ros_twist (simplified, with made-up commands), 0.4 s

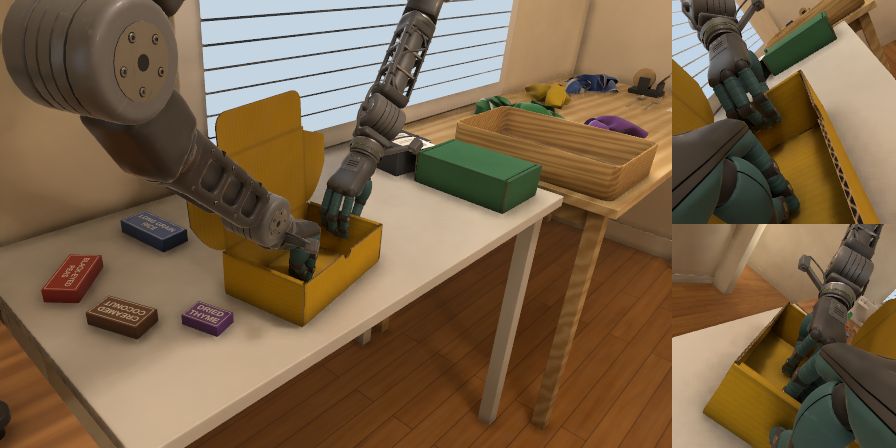R 111 -56 787, -2 15 -99, -15 98 15, 13, tips 16 40 121, 21 68 125, 4 68 125, -12 68 121. L 92 78 756, 6 -18 -98, -31 93 -18, 0, tips 11 -48 120, 20 -46 124, 3 -51 125, -13 -51 122. Base. Camera -450 680 1271, 56 -69 -46, -77 -64 4

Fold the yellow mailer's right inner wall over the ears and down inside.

right_twist: {linear: {x: 0.002, y: -0.002, z: 0.002}, angular: {x: 0.25, y: 0.03, z: 0.01}}
right_gripper: {position: 0.000}
right_thumb: {thumb_x: 0.000, thumb_y: 0.000, thumb_z: 0.000}
right_index: {index_x: 0.000, index_y: 0.000, index_z: 0.000}
right_middle: {middle_x: 0.000, middle_y: 0.000, middle_z: 0.000}
right_ring: {ring_x: 0.000, ring_y: 0.000, ring_z: 0.000}
left_twist: {linear: {x: 0.000, y: 0.000, z: 0.000}, angular: {x: 0.00, y: 0.00, z: 0.00}}
left_gripper: {position: 0.000}
left_thumb: {thumb_x: -0.009, thumb_y: 0.043, thumb_z: 0.027}
left_index: {index_x: 0.004, index_y: -0.028, index_z: 0.016}
left_middle: {middle_x: -0.004, middle_y: -0.016, middle_z: 0.010}
left_ring: {ring_x: 0.000, ring_y: 0.000, ring_z: 0.000}
cmd_vel: {linear: {x: 0.000, y: 0.000}, angular: {z: 0.000}}
